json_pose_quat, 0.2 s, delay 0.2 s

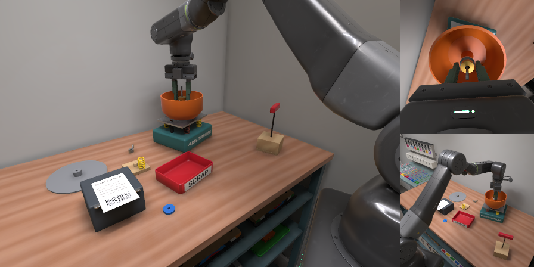R 693 -287 183, 0 0 -100, -95 -31 0, 39. Base. Camera 183 348 402, 50 -76 -42, -83 -56 0
{"arm": {"position": [0.693, -0.287, 0.183], "rotation": [0.001, 0.809, -0.588, 0.000], "gripper": 0.039}, "base": [0.000, 0.000, 0.000]}

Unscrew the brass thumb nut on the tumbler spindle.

{"arm": {"position": [0.692, -0.287, 0.184], "rotation": [-0.001, 0.482, -0.876, 0.001]}}
